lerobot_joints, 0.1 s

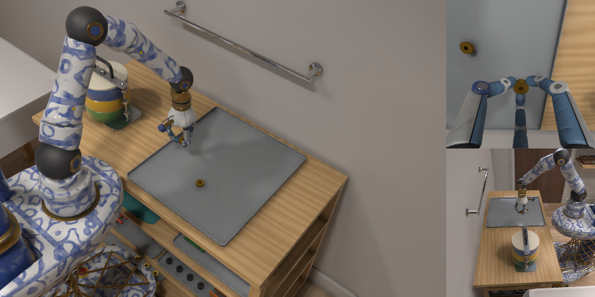R joints -19 28 -32 116 22 41 -87, 462 -60 92, 0 -1 -100, 50 87 -1, 22, tips 0 -17 146, 17 9 146, -18 10 146. Torso joints 463. Base. Camera -299 -773 1121, 57 41 -71, 63 -78 5
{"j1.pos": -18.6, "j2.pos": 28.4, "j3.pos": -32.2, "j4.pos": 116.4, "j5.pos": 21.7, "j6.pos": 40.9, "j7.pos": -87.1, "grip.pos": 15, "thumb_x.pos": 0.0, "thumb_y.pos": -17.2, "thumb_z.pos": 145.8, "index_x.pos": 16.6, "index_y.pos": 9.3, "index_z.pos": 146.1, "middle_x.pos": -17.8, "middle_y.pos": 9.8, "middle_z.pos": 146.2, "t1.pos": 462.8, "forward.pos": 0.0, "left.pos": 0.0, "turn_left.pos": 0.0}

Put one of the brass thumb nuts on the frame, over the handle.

{"j1.pos": -24.9, "j2.pos": 23.4, "j3.pos": -29.6, "j4.pos": 115.9, "j5.pos": 15.9, "j6.pos": 44.5, "j7.pos": -88.1, "grip.pos": 5, "thumb_x.pos": 0.0, "thumb_y.pos": -9.7, "thumb_z.pos": 142.8, "index_x.pos": 6.0, "index_y.pos": 3.1, "index_z.pos": 141.2, "middle_x.pos": -5.0, "middle_y.pos": 4.0, "middle_z.pos": 140.2, "t1.pos": 462.8, "forward.pos": 0.0, "left.pos": 0.0, "turn_left.pos": 0.0}
